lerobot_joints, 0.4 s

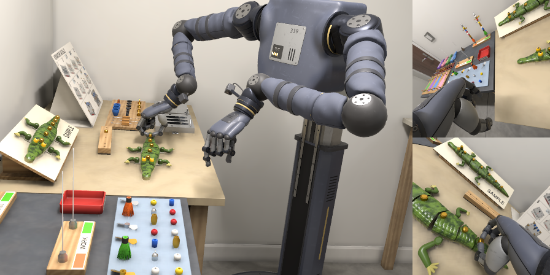R joints 37 76 -86 130 3 -70 109, 370 -345 26, 5 -3 -100, 89 -46 6, 1, tips 18 36 106, 18 59 108, 7 45 63, -10 43 56, -22 42 51. L joints 57 40 -87 130 22 -91 88, 420 100 104, 0 0 -100, -100 0 0, 34, tips 15 -13 124, 15 -80 125, 6 -43 74, -10 -41 66, -21 -39 60. Torso joints 794. Base. Camera 1177 1019 527, -58 -76 -29, -80 59 9
{"right_j1.pos": 36.5, "right_j2.pos": 76.5, "right_j3.pos": -86.4, "right_j4.pos": 129.6, "right_j5.pos": 2.9, "right_j6.pos": -70.4, "right_j7.pos": 108.9, "right_grip.pos": 1, "right_thumb_x.pos": 17.9, "right_thumb_y.pos": 36.0, "right_thumb_z.pos": 105.6, "right_index_x.pos": 18.2, "right_index_y.pos": 59.1, "right_index_z.pos": 107.9, "right_middle_x.pos": 6.7, "right_middle_y.pos": 44.8, "right_middle_z.pos": 62.7, "right_ring_x.pos": -9.9, "right_ring_y.pos": 42.8, "right_ring_z.pos": 56.0, "right_little_x.pos": -22.1, "right_little_y.pos": 42.2, "right_little_z.pos": 51.3, "left_j1.pos": 56.7, "left_j2.pos": 40.5, "left_j3.pos": -87.2, "left_j4.pos": 130.1, "left_j5.pos": 21.6, "left_j6.pos": -90.5, "left_j7.pos": 88.0, "left_grip.pos": 35, "left_thumb_x.pos": 15.3, "left_thumb_y.pos": -12.7, "left_thumb_z.pos": 124.2, "left_index_x.pos": 15.1, "left_index_y.pos": -80.2, "left_index_z.pos": 125.5, "left_middle_x.pos": 6.3, "left_middle_y.pos": -43.2, "left_middle_z.pos": 73.9, "left_ring_x.pos": -9.8, "left_ring_y.pos": -40.6, "left_ring_z.pos": 66.2, "left_little_x.pos": -21.1, "left_little_y.pos": -39.1, "left_little_z.pos": 59.5, "t1.pos": 794.3, "forward.pos": 0.0, "left.pos": 0.0, "turn_left.pos": 0.0}

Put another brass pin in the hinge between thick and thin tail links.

{"right_j1.pos": 36.5, "right_j2.pos": 76.4, "right_j3.pos": -86.5, "right_j4.pos": 129.4, "right_j5.pos": 2.8, "right_j6.pos": -70.3, "right_j7.pos": 108.9, "right_grip.pos": 9, "right_thumb_x.pos": 17.7, "right_thumb_y.pos": 29.8, "right_thumb_z.pos": 106.0, "right_index_x.pos": 17.1, "right_index_y.pos": 65.3, "right_index_z.pos": 107.9, "right_middle_x.pos": 6.7, "right_middle_y.pos": 44.4, "right_middle_z.pos": 65.2, "right_ring_x.pos": -9.9, "right_ring_y.pos": 42.8, "right_ring_z.pos": 57.3, "right_little_x.pos": -21.4, "right_little_y.pos": 41.3, "right_little_z.pos": 52.8, "left_j1.pos": 56.7, "left_j2.pos": 40.5, "left_j3.pos": -87.3, "left_j4.pos": 130.1, "left_j5.pos": 21.6, "left_j6.pos": -90.5, "left_j7.pos": 88.0, "left_grip.pos": 35, "left_thumb_x.pos": 15.0, "left_thumb_y.pos": -12.5, "left_thumb_z.pos": 124.1, "left_index_x.pos": 14.7, "left_index_y.pos": -80.4, "left_index_z.pos": 125.4, "left_middle_x.pos": 6.3, "left_middle_y.pos": -43.7, "left_middle_z.pos": 73.4, "left_ring_x.pos": -9.9, "left_ring_y.pos": -40.6, "left_ring_z.pos": 65.7, "left_little_x.pos": -21.5, "left_little_y.pos": -38.7, "left_little_z.pos": 59.0, "t1.pos": 794.3, "forward.pos": 0.0, "left.pos": 0.0, "turn_left.pos": 0.0}
